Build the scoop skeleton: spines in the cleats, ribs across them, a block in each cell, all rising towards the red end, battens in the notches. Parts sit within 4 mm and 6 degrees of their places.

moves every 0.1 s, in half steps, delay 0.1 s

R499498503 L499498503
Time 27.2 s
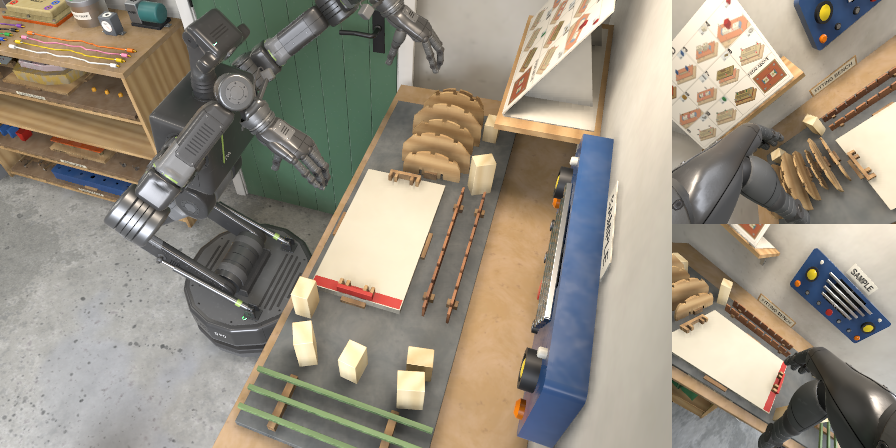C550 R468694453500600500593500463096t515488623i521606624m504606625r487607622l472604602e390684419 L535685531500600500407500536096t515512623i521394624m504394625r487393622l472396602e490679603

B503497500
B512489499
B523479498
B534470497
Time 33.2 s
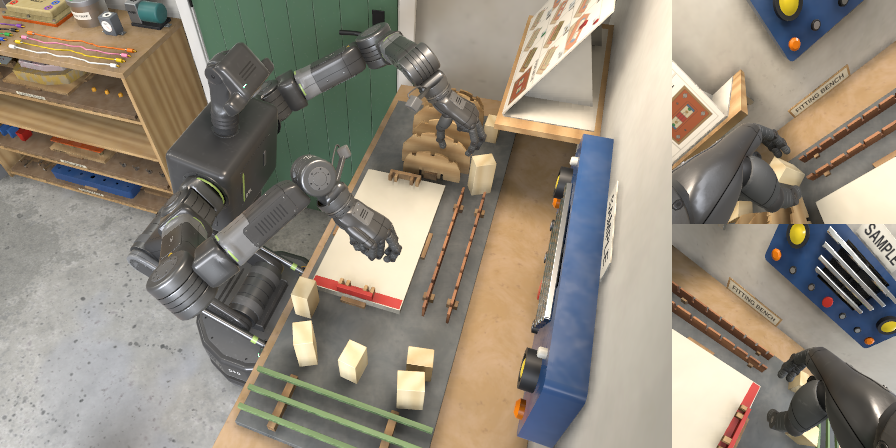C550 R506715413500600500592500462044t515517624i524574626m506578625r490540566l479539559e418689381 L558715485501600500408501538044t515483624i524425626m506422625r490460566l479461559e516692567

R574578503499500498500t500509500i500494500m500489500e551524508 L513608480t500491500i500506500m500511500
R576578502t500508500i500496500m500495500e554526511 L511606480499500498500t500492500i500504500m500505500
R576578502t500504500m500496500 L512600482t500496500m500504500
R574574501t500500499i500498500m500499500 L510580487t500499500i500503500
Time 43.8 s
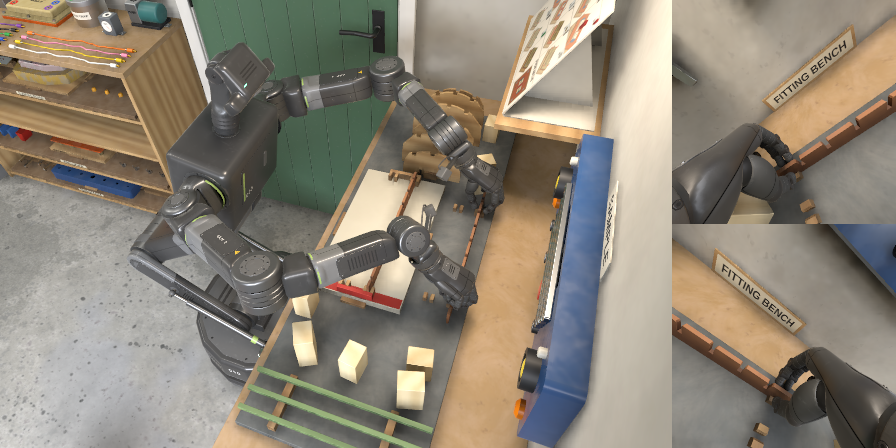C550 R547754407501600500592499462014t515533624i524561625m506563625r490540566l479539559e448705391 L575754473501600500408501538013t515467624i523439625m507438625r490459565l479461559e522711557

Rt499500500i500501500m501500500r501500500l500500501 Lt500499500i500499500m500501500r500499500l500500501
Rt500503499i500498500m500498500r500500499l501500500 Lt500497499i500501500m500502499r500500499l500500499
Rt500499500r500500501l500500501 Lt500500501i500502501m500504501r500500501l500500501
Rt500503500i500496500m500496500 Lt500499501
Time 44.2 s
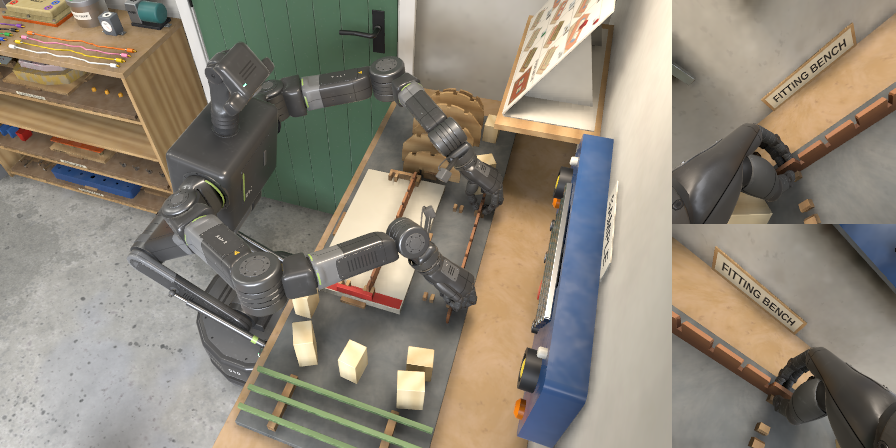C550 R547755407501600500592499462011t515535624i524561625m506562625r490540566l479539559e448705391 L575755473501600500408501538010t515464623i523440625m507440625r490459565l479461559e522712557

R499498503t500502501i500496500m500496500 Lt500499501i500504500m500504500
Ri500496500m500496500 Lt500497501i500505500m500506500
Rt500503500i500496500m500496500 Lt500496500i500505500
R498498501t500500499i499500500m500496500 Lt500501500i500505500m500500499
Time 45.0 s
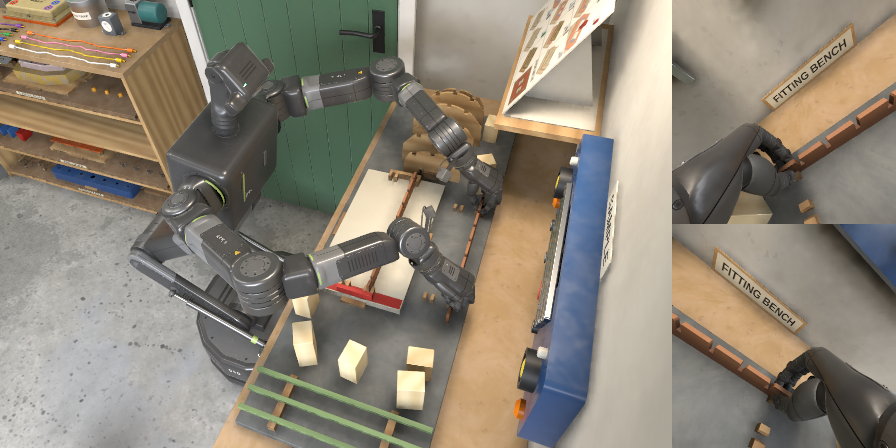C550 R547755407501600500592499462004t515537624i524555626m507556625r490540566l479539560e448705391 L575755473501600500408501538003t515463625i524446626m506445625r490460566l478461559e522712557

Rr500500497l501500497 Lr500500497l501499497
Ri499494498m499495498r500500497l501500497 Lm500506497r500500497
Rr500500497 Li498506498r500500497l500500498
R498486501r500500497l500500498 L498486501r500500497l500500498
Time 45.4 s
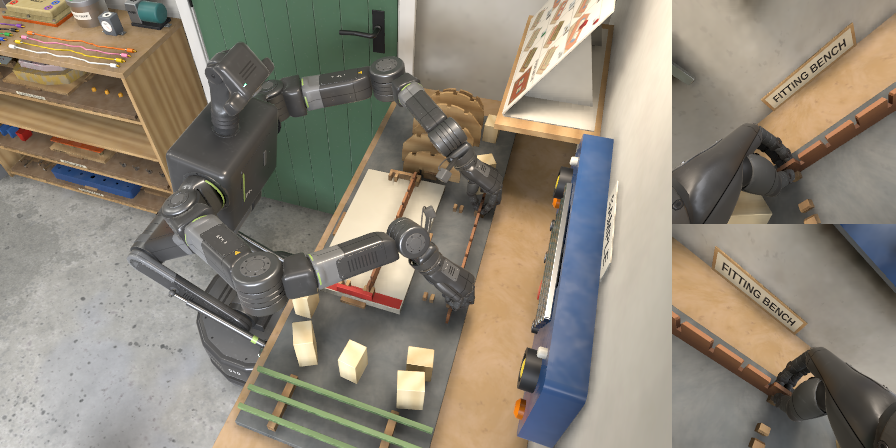C550 R547755407501600500592499462002t515539624i524555626m506555625r490540562l479539556e448705391 L575755473501600500408501538002t515462624i524445626m506445626r490460562l479460555e522712557

R498470501r500500497l500500498 L498470501
R498448501 L498448501r500499497l500499498
R496434501r500501498l500501498 L496434501
R493420503 L493420505
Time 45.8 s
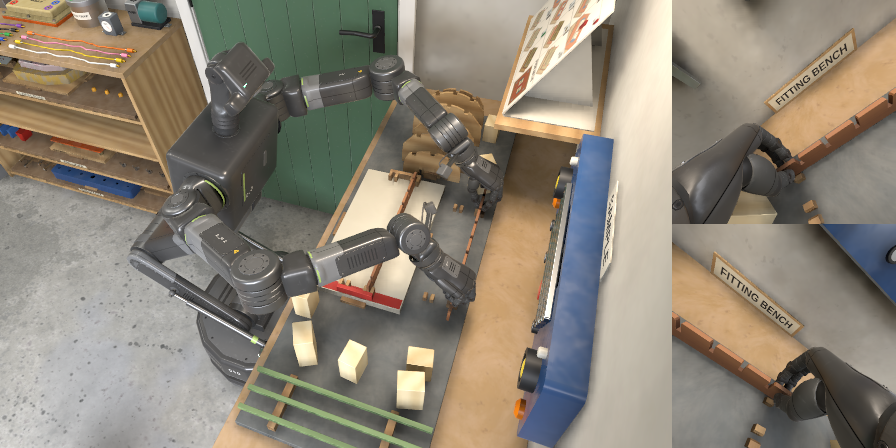C550 R548750407501600500592499462002t515539624i524555625m506555625r491539559l479539553e448704391 L575750473501600500408501538002t515462625i523445626m506446625r490460558l479459553e522710557

R489406504 L490406506r500499499l500499499
R476400510r499501499l500501499 L476398510e490452496
R459404516 L459404516e488450507
R437430525 L437430525r499499499l500500499e487458531
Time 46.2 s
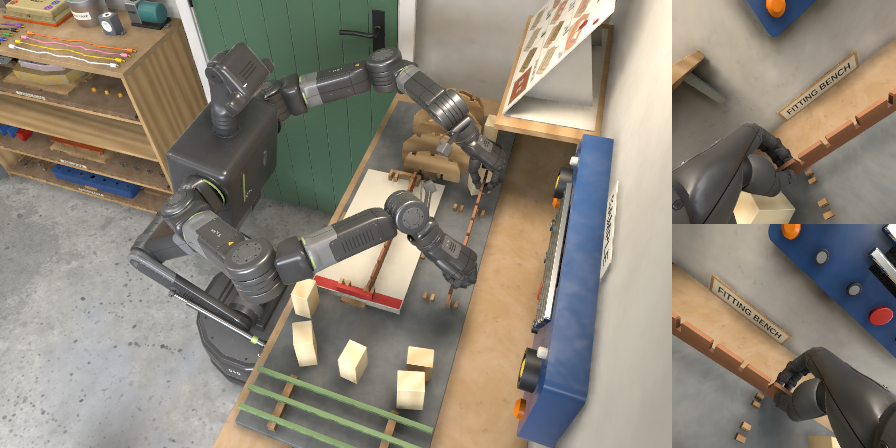C550 R546733408501600500592499462002t515539624i524555626m506555625r490540557l479540552e447697393 L573733474501600499408501538002t515462625i523446626m506446625r490458557l478458552e520702556

R415472534r500502499l500501499 L415470534
R402508539 L401504542502500499500
R398526541e438500463 L399524543
R399530543503500501500 L399526543
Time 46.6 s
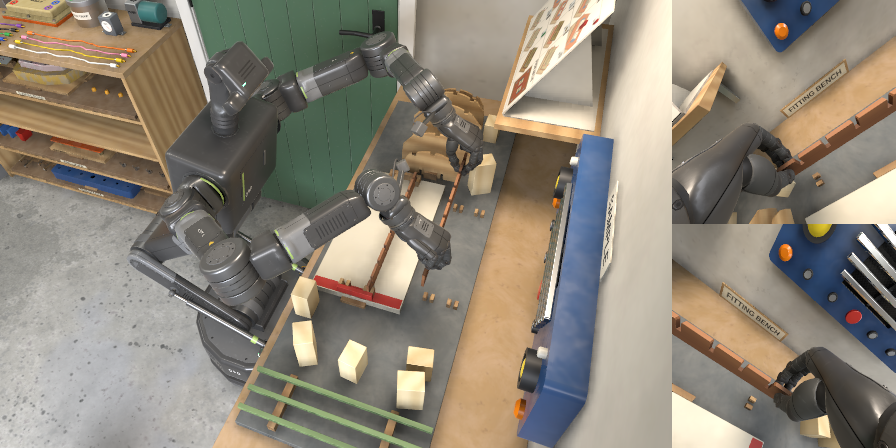C550 R531726414502600499592498462002t515539624i524555625m506555625r490542556l478542551e437692388 L558725480502600500408502538002t515462625i523446626m506446625r489458556l478458551e518697566

R396530542503500501500 L398528541e490504551
R398528541 L396526542e486498546
R396530542 L396528542503500501500
R400536540 L400534542
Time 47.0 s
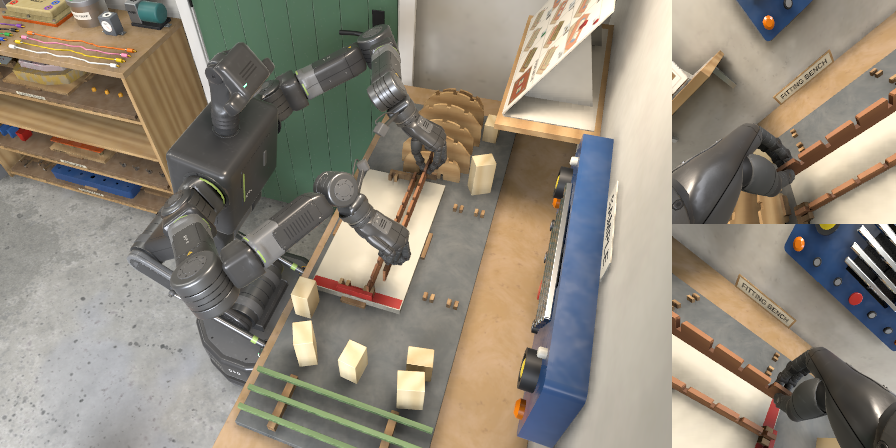C550 R511731422502600500592498462002t515539624i524555625m506555625r490543556l478542551e425692382 L539731489503600500408502538002t515462625i523446626m506446625r489458556l478458551e516698577

R407538537502500499500 L408536539
R428540529 L426538530
R454542519 L454540519
R478534509 L478534509
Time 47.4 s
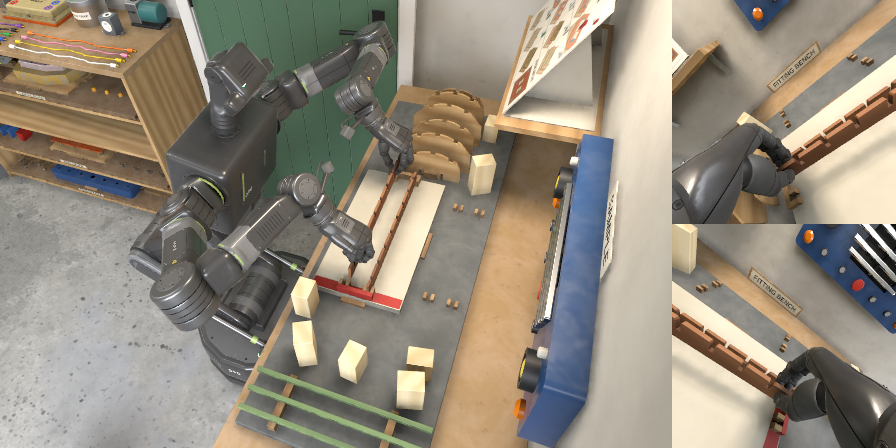C550 R494739430503600501592497462002t515539624i524555626m506555625r490543556l478542551e417695378 L521738496503600501408502538002t515462625i523446626m506446625r489458556l478458551e515699582

R493520505
hold
hold
hold
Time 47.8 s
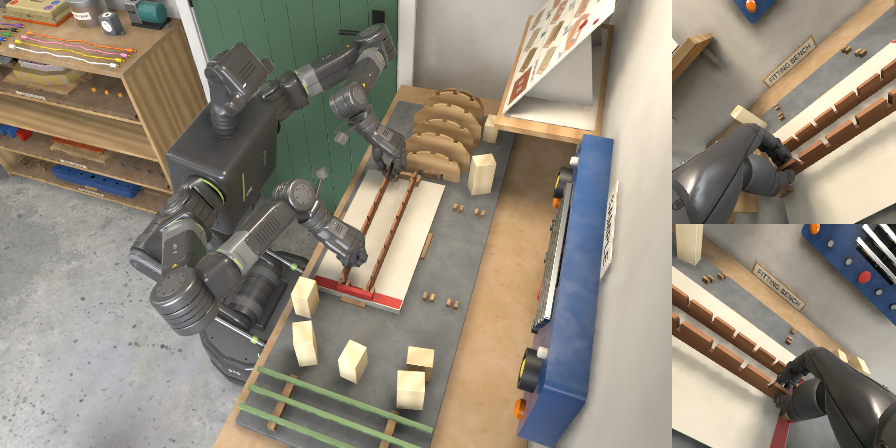C550 R491744431503600501592498462002t515539624i524555625m506555625r490543556l478542551e417697377 L518742497502600501408501538002t515462625i523446626m506446625r489458556l478458551e515701583

R498498501 L498500501499500498500
R496502501499500498500 L499502503499500496500
R496504501 L499506503e499500503
R496506501499500498500e498498501 L498508501e498498501
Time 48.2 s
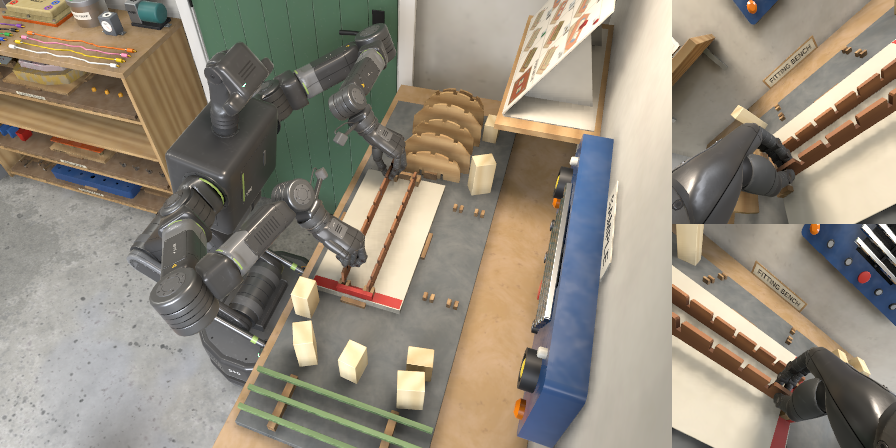C550 R491744431503600501592498462002t515539624i524555626m506555625r490543556l478542551e417697377 L518743497503600501408503538002t515462625i523446626m506446625r489458556l478458551e515702583

R497506499 L497508499
R497506497 L497504497
R496508495 L496506495
R497508497 L497508497
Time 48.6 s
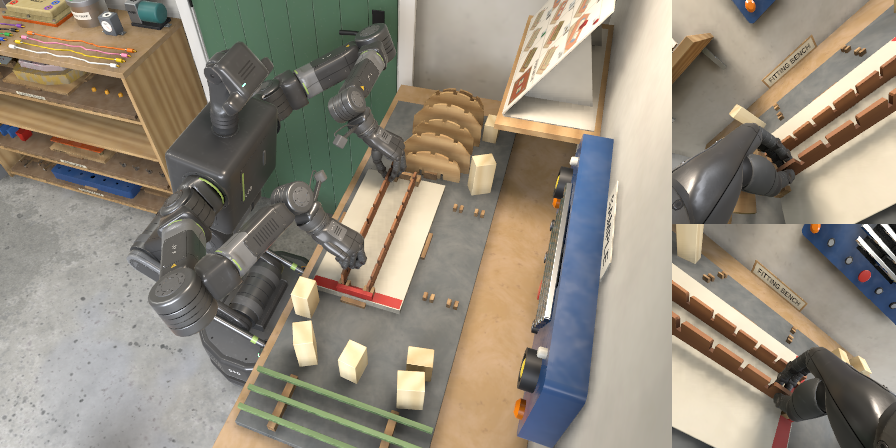C550 R491746430504600501592497462002t515539624i524555626m506555625r490543556l478542551e416697377 L518744497503600500408503538002t515462625i523446626m506446625r489458556l478458551e515701583

R497510499 L497510499
R498510501t501509497i498493497m500494497 L498510501
R499508503498500501500 L499510503
R499506503 L499510503497500499500
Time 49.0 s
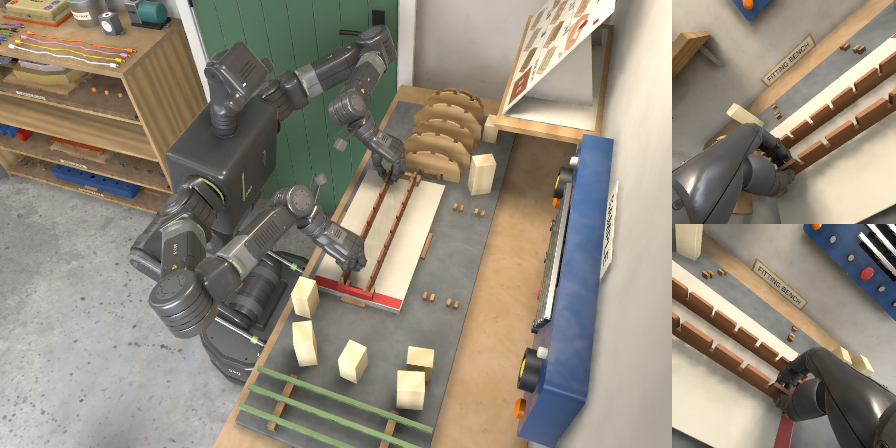C550 R491748430504600501592497462001t515538624i523555625m506555625r490543556l478542551e416699377 L518747497503600500408503538002t515462625i523446626m506446625r489458556l478458551e516702582

R499506503498500501500 L499510503i499506497m500505498r500499500
R499506503 L499512503498500501500
R499506503498500501500 L499512503
R499506503 L499508503498500501500
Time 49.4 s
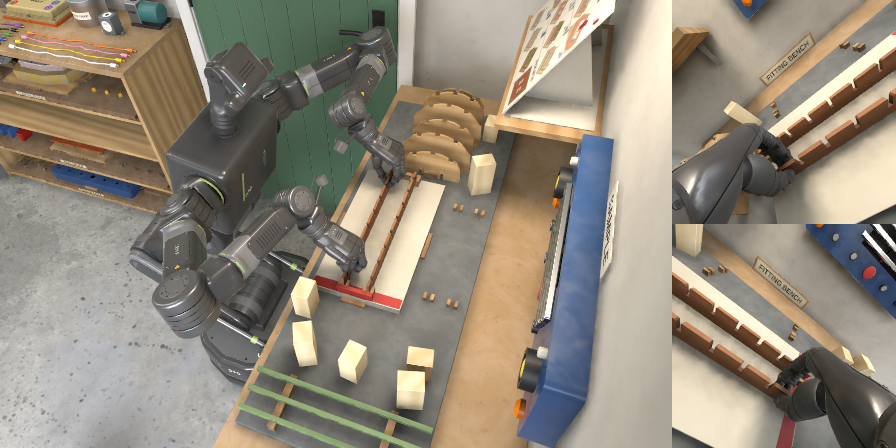C550 R491749430503600500592497462001t515538624i523555625m506555625r490543556l478542551e417699377 L518749497503600499408503538002t515462625i524446625m507446625r490457556l478458551e516704583

hold
L498500501
hold
hold
R498496501t501509497i500495498m500496497 L498496501t501489496i499505498
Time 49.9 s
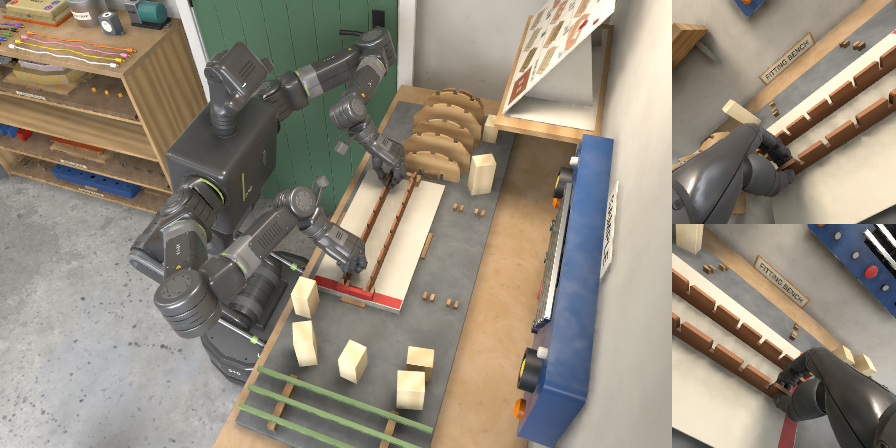C550 R491750430503600499592497462002t515538624i523555625m506555625r490543556l478542551e418699377 L518750497503600499408503538002t515462625i524446625m507446625r490457556l478458551e516705584

Rt500504499i500498499m500498499 Lt500495498i499502499m500502499
R498494501t500499500i499500500m500500501 Lt500501500i500499500m500499500
R498494501i499501500m500501500 L498494501t500501500
R498494501t500498500i500502500m500502500 Lt500501500i500498500m500498500
R498490501t500498500i500502500 L499490503t500502500i500498500m500498500
R497470497t500496500i500504500m500504500 L500472504500502500500t500504500i500496500m500496500
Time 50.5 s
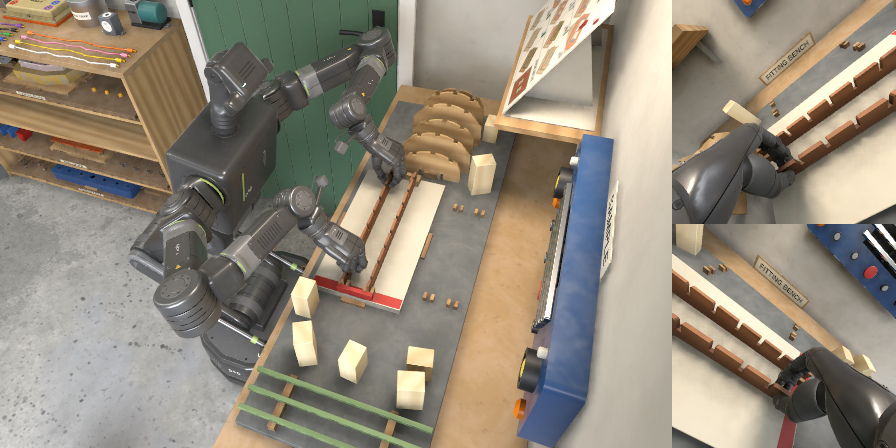C550 R491750430503600499592497462005t515536624i523557625m507557625r490543556l478542551e418699377 L518750497503600499408503538005t515464625i524444625m507444626r490457556l478458551e516705584

R493448488t500496500i500504500m500505500r500500503l500498504 L503450507501506497500t500502500i500497500r500502503l501502504
R483432464i501504500r500499504l500499503 L515438520502516495500t500504500i500495500m499494500r500501503l500501503
R474426435r500498507l501498505 L524440533503528492500r500502506l501502506
R467430412 L533452545504536490500r500501504l500501503
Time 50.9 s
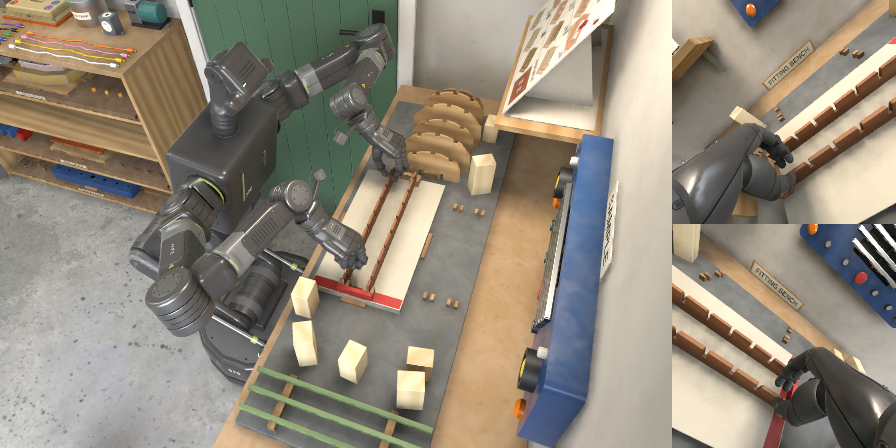C550 R490742427503600499592497462014t515532624i523561625m507562625r490542559l478540553e414697377 L520742498505600499410505543013t515467625i524440625m507439626r490458558l478460553e514702586

R462438401r500501503l500500502 L536464548506540489500l500500503
R460442395r500500502l500500502e412526490 L538470547506540489500r500500502l501500502e464516566
R462444395r500500502l501499502 L538472547506540489500r500500502l501500502
R462444395l501499503 L537470550506540489500r500500502
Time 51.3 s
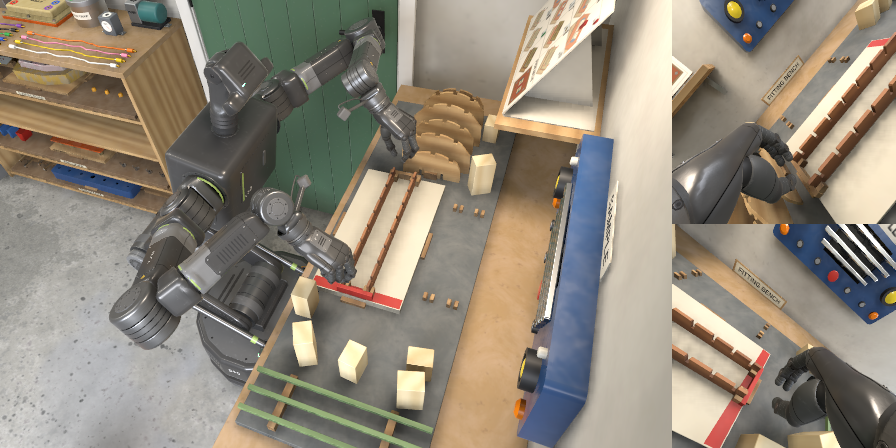C550 R483729409503600499592497462015t515532624i524562625m507562625r490541564l478540557e396702374 L527734507511599501424508564018t515469625i524437625m506436626r490459563l478460557e508705600

R461446397r500499501 L537472550506540489500r500500502l500500501
R460444395 L537472550506540487500l500500501
R461444397 L536474548506540487500
R461444397 L537476550506540487500
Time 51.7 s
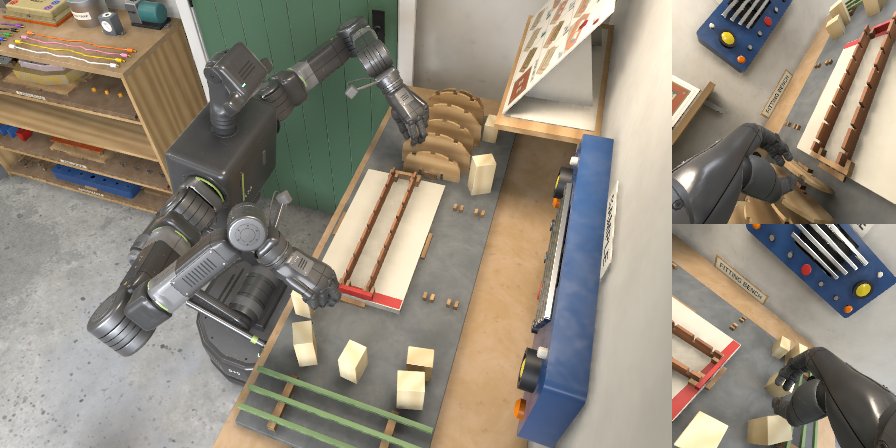C550 R475719388503600500592497462015t515532624i524562625m507562625r490540566l479539559e385707373 L535729516519598501444510582018t515470625i524437625m506436626r490459565l478461559e501709610

R464446405497500499500 L537482550506540489500
R471456423 L537488550506540489500
R478470446 L536490548506540489500
R489484472 L539492549506540489500
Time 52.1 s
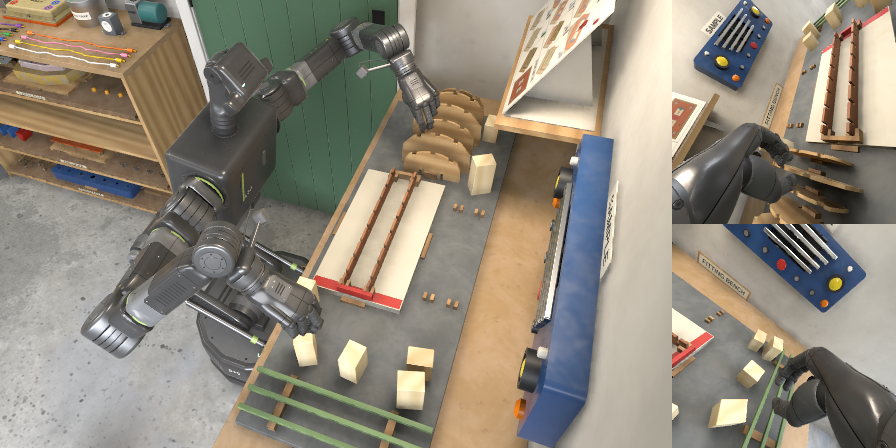C550 R468709369503600499592497462015t515532624i524562625m507562625r490540566l479539560e382709374 L543725525527596498469510595018t515470625i524437625m506436626r490459566l478461559e497712615

R494492491 L539492549506540489500
R498496501 L537494550506542489500
L537492550506540487500
L537492550506540487500e505496496
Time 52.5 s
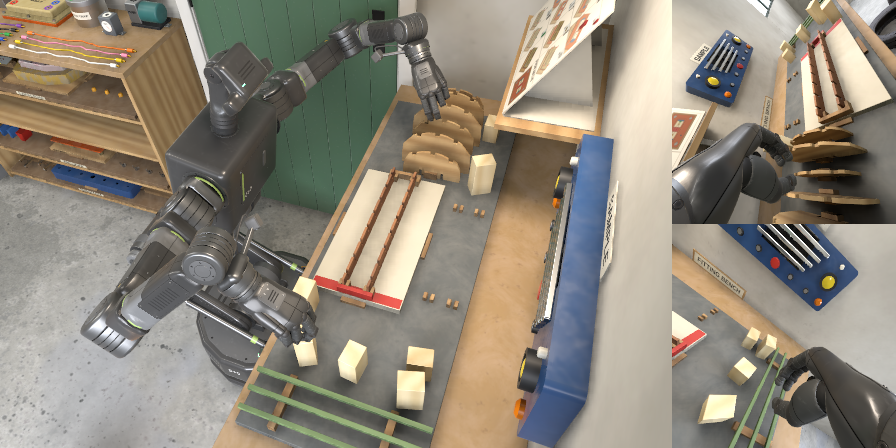C550 R466707366503600499592497462015t515532624i524562625m507562625r490540566l479539560e382709374 L551724534532594493497508600018t515470625i524437625m506436626r490459566l478461559e496714616

L536492548506540489500
L536492548506540489500
L533496545506536489500
L527504535505528491500
